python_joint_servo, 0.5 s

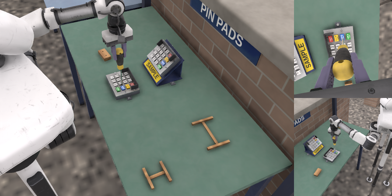R joints -83 112 72 110 -118 -97 73, 629 158 217, 0 -1 -100, -97 26 0, 31. Torso joints 630. Base. Camera 99 -559 913, 47 49 -73, 73 -69 1
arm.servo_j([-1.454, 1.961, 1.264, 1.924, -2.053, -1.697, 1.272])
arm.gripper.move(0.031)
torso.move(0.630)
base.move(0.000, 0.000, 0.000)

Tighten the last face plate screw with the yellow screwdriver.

arm.servo_j([-1.474, 1.966, 1.288, 1.864, -2.034, -1.697, 0.269])
arm.gripper.move(0.021)
